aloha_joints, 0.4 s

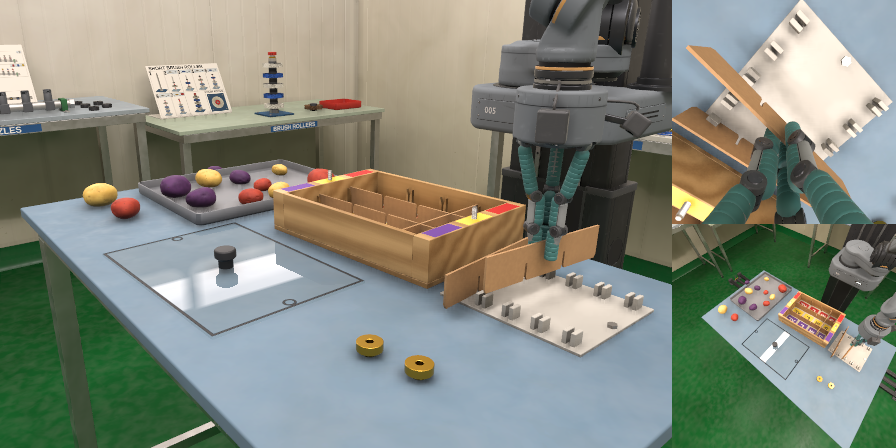R joints -67 44 35 115 -9 35 18, 437 277 70, 0 0 -100, 8 100 1, 7. Torso joints 796. Base. Camera 1079 649 336, -60 -74 -32, -77 63 0
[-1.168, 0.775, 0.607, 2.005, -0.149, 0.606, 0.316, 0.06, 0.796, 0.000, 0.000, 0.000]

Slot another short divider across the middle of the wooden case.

[-1.042, 0.823, 0.360, 2.140, -0.186, 0.745, 0.067, 0.00, 0.796, 0.000, 0.000, 0.000]
